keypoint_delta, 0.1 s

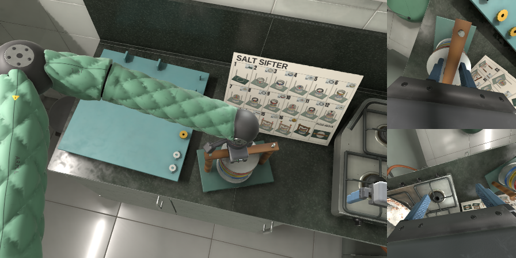R 465 784 109, 0 100 0, -97 0 24, 110. L 120 900 286, 0 100 0, -14 0 99, 38. Camera 1088, 0 93 38, 100 0 0

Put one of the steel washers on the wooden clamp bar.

R500500500 L499493501
